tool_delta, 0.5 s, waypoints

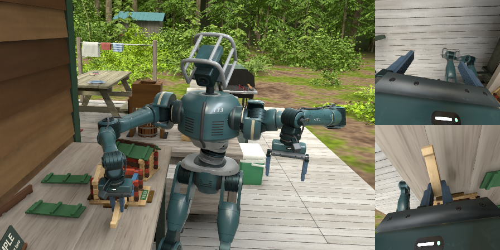R -228 629 1028, 1 98 22, -100 0 2, 19. L 364 484 1047, 0 100 0, -96 0 28, 110. Base. Camera 722, 1 29 96, 100 -4 0

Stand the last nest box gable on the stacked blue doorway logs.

R395494450501499500481 L500500500 B500500500
